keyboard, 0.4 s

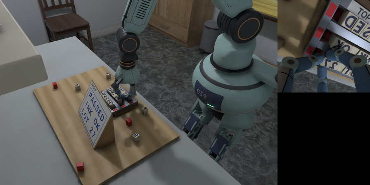R -47 576 702, -3 100 5, -55 -6 83, 12, tips 0 -9 144, 15 5 146, -16 6 146. Base. Camera 1429, 0 62 78, 100 0 0

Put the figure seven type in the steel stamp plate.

> z10 thumb 0 -9 2 index 16 5 5 middle -16 6 5
